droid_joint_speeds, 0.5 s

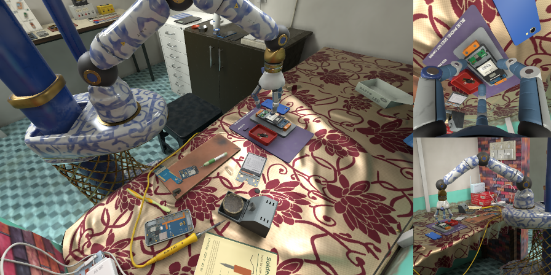R joints 1 51 8 73 -14 55 40, 642 12 81, 5 -9 -99, 88 -47 8, 62, tips 0 -39 147, 34 19 146, -34 19 146. Torso joints 455. Base. Camera 385 -590 541, 0 71 -71, 100 -6 -6

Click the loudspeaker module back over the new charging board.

[0.06, 0.02, 0.07, -0.03, -0.28, -0.09, -0.70, 0.55, 0.000, 0.000, 0.000, 0.000, 0.000, 0.000, 0.000, 0.000, 0.000, 0.000, 0.000, 0.000, 0.000]
